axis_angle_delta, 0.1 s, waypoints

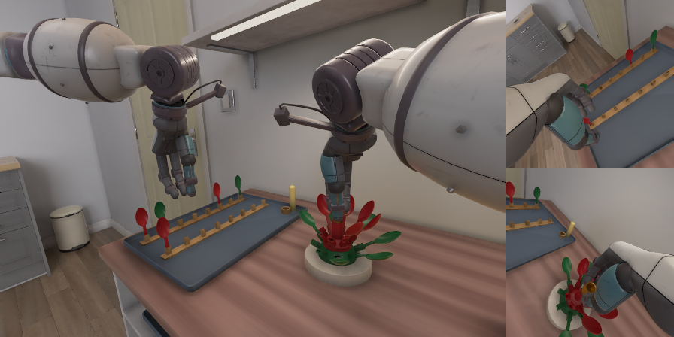R 783 51 130, 0 0 -100, 92 39 0, 17, tips 21 39 153, 33 77 154, 8 76 154. L 621 340 165, 1 -22 -97, -4 -97 22, 37, tips 21 -29 153, 33 -87 154, 9 -87 154. Base. Camera 348 -147 323, 70 68 -23, 68 -73 -7

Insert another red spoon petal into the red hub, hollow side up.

right position: 0.0 0.0 0.0; rotation: -0.47 0.17 -0.87 0.1; gripper: 0.3; thumb: 0.3 1.9 -0.6; index: -0.2 -1.0 -0.3; middle: -0.1 -0.7 -0.3
left position: -2.8 1.5 -0.3; rotation: 0.94 0.15 0.31 6.6; gripper: 3.8; thumb: 0.0 0.0 0.0
base: 0.0 0.0 0.0
